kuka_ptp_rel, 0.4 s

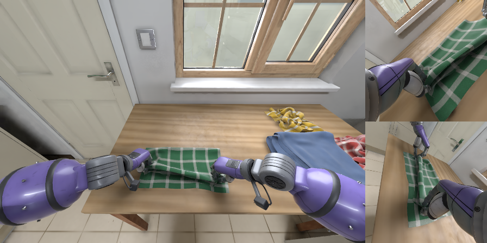R joints 37 61 -39 130 51 -51 1, 371 -143 817, 3 3 -100, 61 79 4, 1, tips 16 41 123, 20 58 125, 4 57 125, -13 55 122. L joints 64 62 -71 130 20 -59 60, 414 153 816, 4 -2 -100, -95 31 -4, 0, tips 16 -42 123, 21 -57 125, 4 -56 125, -13 -56 121. Torso joints 425. Base. Head 0 43. Camera 172 0 1312, 73 0 -68, 0 -100 0

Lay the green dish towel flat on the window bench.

R: PTP_REL {A1 -1.67, A2 0.51, A3 0.77, A4 0.99, A5 -2.30, A6 0.30, A7 2.70}
R: GRIP(16.1)
R: SET_thumb({thumb_x 0.0, thumb_y -6.1, thumb_z 1.0})
R: SET_index({index_x 1.4, index_y 5.6, index_z -0.4})
R: SET_middle({middle_x 0.4, middle_y 4.7, middle_z -0.2})
R: SET_ring({ring_x 0.0, ring_y 3.8, ring_z -0.1})
L: PTP_REL {A1 -0.30, A2 0.39, A3 0.03, A4 0.48, A5 -0.25, A6 -0.01, A7 0.21}
L: GRIP(20.6)
L: SET_thumb({thumb_x -0.6, thumb_y 10.9, thumb_z 0.9})
L: SET_index({index_x -0.3, index_y -4.8, index_z 0.2})
L: SET_middle({middle_x 0.4, middle_y -4.6, middle_z 0.1})
L: SET_ring({ring_x 0.0, ring_y -4.3, ring_z -0.1})
